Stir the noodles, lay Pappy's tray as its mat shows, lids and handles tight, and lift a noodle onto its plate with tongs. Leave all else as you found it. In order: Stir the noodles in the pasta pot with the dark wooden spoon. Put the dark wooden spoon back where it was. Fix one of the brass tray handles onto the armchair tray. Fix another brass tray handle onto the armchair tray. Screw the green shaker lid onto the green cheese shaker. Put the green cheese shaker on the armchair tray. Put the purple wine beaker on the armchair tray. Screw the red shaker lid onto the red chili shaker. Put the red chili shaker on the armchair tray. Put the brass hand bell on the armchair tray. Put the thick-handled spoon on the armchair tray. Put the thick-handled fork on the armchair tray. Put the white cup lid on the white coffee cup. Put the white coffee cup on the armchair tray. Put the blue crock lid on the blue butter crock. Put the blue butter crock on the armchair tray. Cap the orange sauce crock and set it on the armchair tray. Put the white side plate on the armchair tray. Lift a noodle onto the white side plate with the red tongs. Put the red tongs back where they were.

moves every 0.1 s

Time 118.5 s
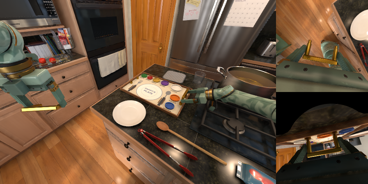C539 R577609377431551551441500420103e617554281 L421561309500600500600500507103e374508254 E496539

R500507500
hold
hold
hold
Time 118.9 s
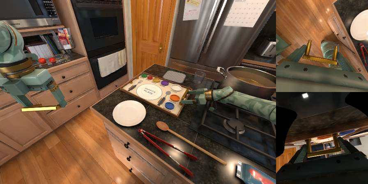C539 R577610378431551551440500420103e616556282 L421561310500600500600500507103e374508254 E496539

R500503499
R500506499
R500508499
R500510500
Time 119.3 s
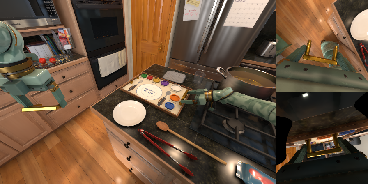C539 R577610378430550552440500420103e616556282 L421561310500600500600500507103e374508254 E496539

R500512500
R500514500
hold
hold
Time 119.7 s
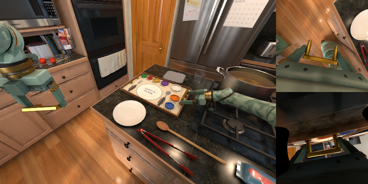C539 R577610378430549552440500420103e616557283 L421561310500600500600500507103e374509255 E496539

hold
R500510500
R500507500
R500503500
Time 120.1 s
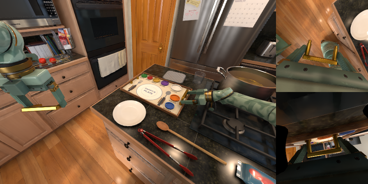C539 R577610378430550552440500420103e616557282 L421561310500600500600500507103e374508254 E496539

R500500500
R500497500
R499495500
hold
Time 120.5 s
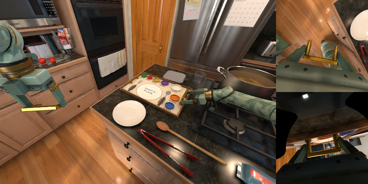C539 R576610377431552551440500420103e616555281 L421561309500600500600500507103e374508253 E496539

hold
hold
hold
R500499500
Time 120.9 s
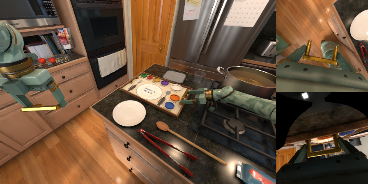C539 R576609377431552551441500420103e616555281 L421561309500600500600500507103e374508254 E496539

R500500500501500501510
hold
R500501499500500500500
R500501499
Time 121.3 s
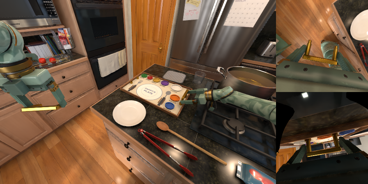C539 R576610378431551551441500420110e616556282 L421561309500600500600500507103e374508254 E496539

hold
hold
hold
hold
